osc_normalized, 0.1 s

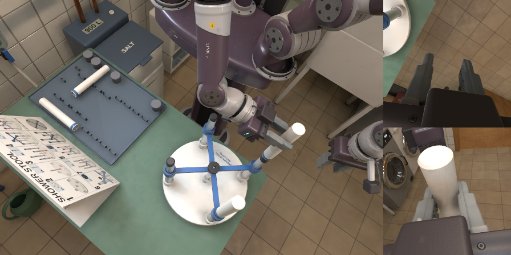R 253 333 415, -24 91 -34, 97 26 0, 29. L 191 476 334, 0 0 -100, -38 93 0, 36. Base. Camera 617 243 968, -39 -18 -90, -60 79 10

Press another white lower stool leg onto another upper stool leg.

[0.000, 0.000, 0.000, 0.000, 0.000, 0.000, 1.00, 0.000, 0.000, 0.000, 0.000, 0.000, 0.000, 0.23, 0.000, 0.000, 0.000]
